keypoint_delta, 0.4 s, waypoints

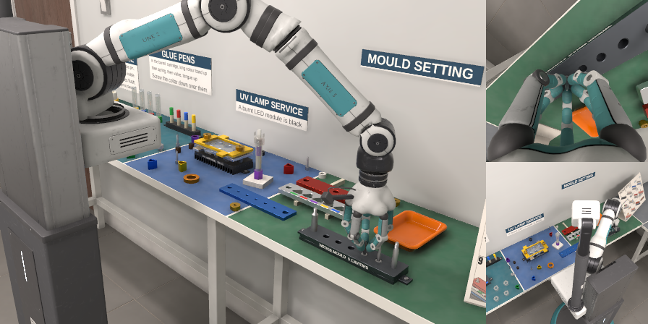R 282 583 971, 0 100 0, 72 0 69, 15, tips 0 -16 146, 15 -5 146, 9 12 145, -9 13 145, -15 -5 146. Base. Camera 633, 0 37 93, 100 -1 0

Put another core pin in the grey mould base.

R500498500495500495506500505t500496501i504498500m502504501r498503500l496498500
